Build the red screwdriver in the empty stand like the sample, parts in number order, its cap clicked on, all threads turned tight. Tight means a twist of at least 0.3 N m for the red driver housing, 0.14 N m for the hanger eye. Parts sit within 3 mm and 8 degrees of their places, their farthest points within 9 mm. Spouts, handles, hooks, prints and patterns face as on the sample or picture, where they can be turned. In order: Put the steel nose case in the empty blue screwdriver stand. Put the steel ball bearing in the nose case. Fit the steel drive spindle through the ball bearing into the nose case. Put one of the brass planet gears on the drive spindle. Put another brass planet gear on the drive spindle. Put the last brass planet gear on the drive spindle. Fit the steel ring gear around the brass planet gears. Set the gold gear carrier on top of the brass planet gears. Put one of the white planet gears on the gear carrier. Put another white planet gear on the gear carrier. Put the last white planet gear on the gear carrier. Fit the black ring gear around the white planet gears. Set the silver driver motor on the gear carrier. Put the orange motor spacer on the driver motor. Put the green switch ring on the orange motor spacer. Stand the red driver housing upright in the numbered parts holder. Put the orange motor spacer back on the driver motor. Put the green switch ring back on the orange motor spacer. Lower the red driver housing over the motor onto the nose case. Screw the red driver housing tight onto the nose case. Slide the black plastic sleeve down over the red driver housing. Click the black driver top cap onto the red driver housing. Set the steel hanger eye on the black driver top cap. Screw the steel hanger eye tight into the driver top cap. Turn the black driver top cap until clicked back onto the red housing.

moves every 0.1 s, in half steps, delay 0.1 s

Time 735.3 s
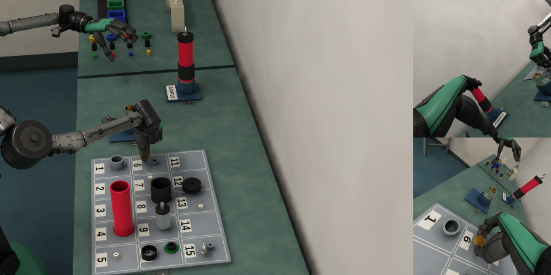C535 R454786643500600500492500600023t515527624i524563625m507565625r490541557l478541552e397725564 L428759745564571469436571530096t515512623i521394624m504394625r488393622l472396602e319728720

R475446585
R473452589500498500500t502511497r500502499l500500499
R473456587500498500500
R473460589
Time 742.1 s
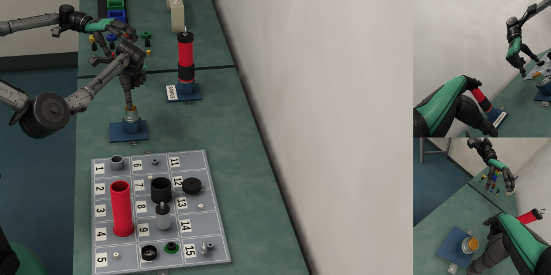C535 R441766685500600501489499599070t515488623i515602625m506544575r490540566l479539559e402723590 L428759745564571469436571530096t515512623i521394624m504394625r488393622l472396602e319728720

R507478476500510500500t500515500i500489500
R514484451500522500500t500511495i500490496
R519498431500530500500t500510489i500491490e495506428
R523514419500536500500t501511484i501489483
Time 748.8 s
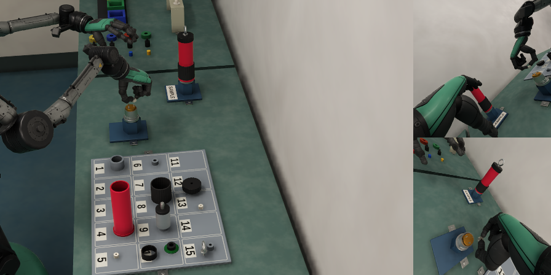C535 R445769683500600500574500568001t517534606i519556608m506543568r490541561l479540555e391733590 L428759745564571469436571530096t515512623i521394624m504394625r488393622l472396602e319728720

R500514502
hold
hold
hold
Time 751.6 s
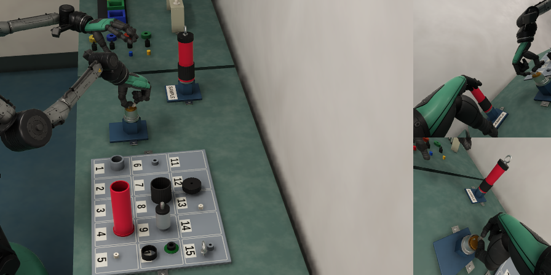C535 R444775685500600500574500568001t518534606i519556608m506543568r490541560l478540555e389733591 L428759745564571469436571530096t515512623i521394624m504394625r488393622l472396602e319728720

hold
Ri500498499
Rt500501500i500499500
Rt500499500i500501500
Rt500498500i500502500
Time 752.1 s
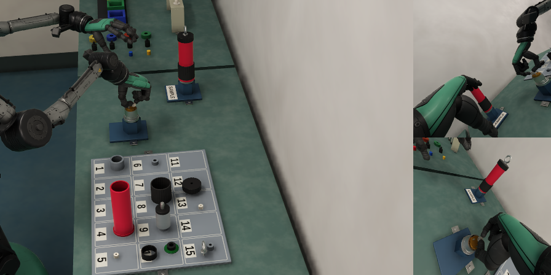C535 R444775685500600500574500568001t518534607i519556608m506543568r490541560l478540555e389733591 L428759745564571469436571530096t515512623i521394624m504394625r488393622l472396602e319728720

Rt500498500i500503500
Rt500496500i499506500m500500502r500500502l500500501
Rt499498500l500500502
Rm500500504r500500502
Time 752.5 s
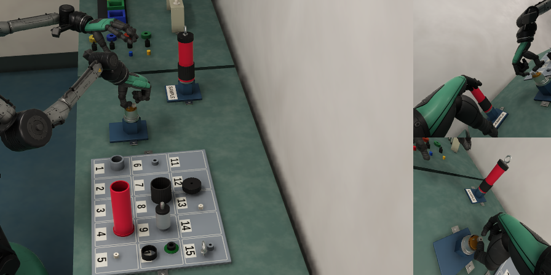C535 R444775685500600500574500568007t518530606i518561608m506543569r490541561l478540555e389733591 L428759745564570469436571530096t515512623i521394624m504394625r488393622l472396602e319728720

Rm500500502r500500502l500500502
Rm500500502r500500502
Rm500500502r500500502l500500502
Rr500500502
hold
R500496498t500498500i500503500l501499501
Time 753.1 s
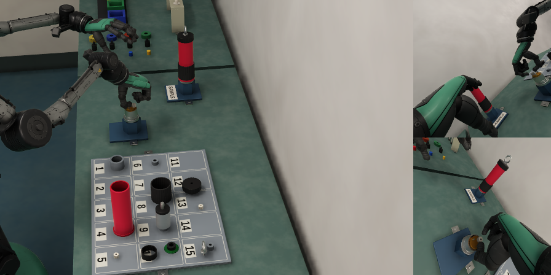C535 R444775685500600500574500568008t517530606i518563608m506543574r490541565l478540559e389733591 L428759745564571469436571530096t515512623i521394624m504394625r488393622l472396602e319728720

R502478494
R505462486
R522462457500506500500
R541474424500512500500
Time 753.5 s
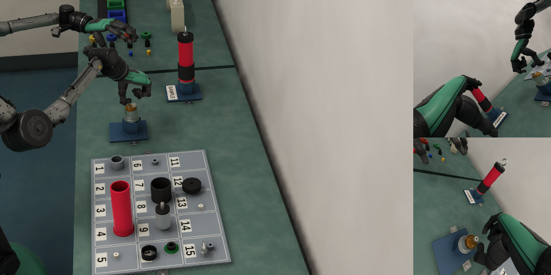C535 R445770683500600500574500568011t517528606i518566608m506543574r490541566l479539559e390733590 L428759745564570469436571530096t515512623i521394624m504394625r488393622l472396602e319728720

R552492404500514500500
R554506400500514500500
R552516400500514500500
R552518402500514500500
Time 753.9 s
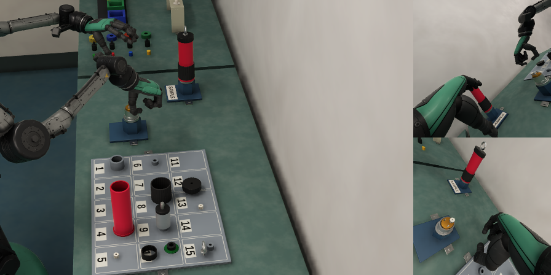C535 R456769663500600500580499560011t517528606i518566608m506543574r490541566l479539559e391733579 L428759745564570469436571530096t515512623i521394624m504394625r488393622l472396602e319728720

R552520402498514500500e502486442
R554520402498514500500
R554520400500516500500
R552520400500516500500
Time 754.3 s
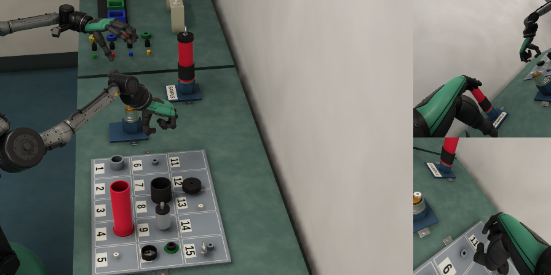C535 R467773643500600500586500552011t517528606i518566608m506543574r490541566l479539559e391730567 L428759745564570469436571530096t515512623i521394624m504394625r488393622l472396602e319728720

R552518400500514500500
R552518402500514500500
R552520402500514500500
R552522402498514500500
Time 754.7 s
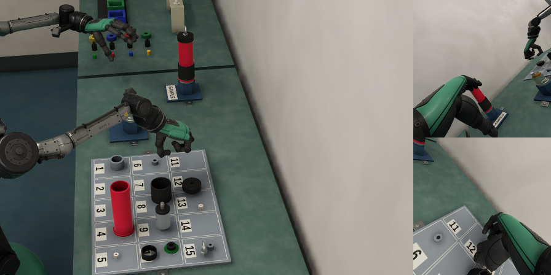C535 R478777623500600501591500542011t517528606i518566608m506543574r490541566l479539560e390728558 L428759745564570469436571530096t515512623i521394624m504394625r488393622l472396602e319728720

R552522402498516500500
R551526406500516498500
R549534410500514498500
R543544420500512500500
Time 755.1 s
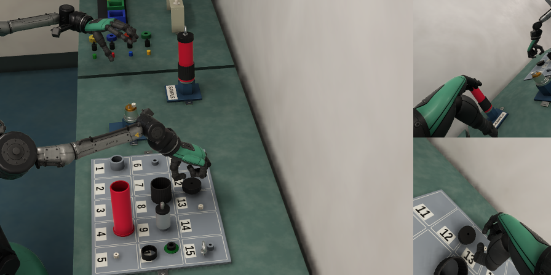C535 R488782603500600500595500532011t517528606i518566608m506543574r490541566l479539559e391725554 L428759745564570469436571530096t515512623i521394624m504394625r488393622l472396602e319728720

R530544447
R513540475500504498500
R504524494
R500510498
